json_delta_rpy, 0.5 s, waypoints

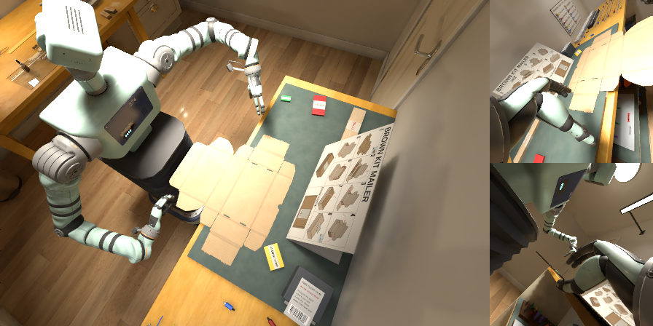R 284 -173 866, 4 85 -53, -3 53 85, 34, tips 13 17 104, 18 62 105, 3 65 105. L 429 304 993, 5 -13 -99, -74 67 -12, 81, tips 13 10 103, 18 -89 104, 3 -90 105. Base. Camera 715 -225 1734, -25 34 -91, 89 46 -7

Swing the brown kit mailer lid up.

{"right": {"position": {"x": -2.0, "y": 3.4, "z": -6.7}, "rotation": {"roll": 0.8, "pitch": -0.3, "yaw": 1.4}, "grip": 0.50, "thumb": {"thumb_x": 0.0, "thumb_y": -4.0, "thumb_z": 0.0}, "index": {"index_x": 0.0, "index_y": 3.5, "index_z": 0.5}, "middle": {"middle_x": 0.0, "middle_y": 0.7, "middle_z": 0.4}}, "left": {"position": {"x": 62.5, "y": -94.0, "z": -32.1}, "rotation": {"roll": -3.3, "pitch": -4.7, "yaw": -23.2}, "thumb": {"thumb_x": 0.0, "thumb_y": -0.1, "thumb_z": 0.0}}, "base": {"forward": 0.1, "left": 0.2, "turn_left": 0.0}}
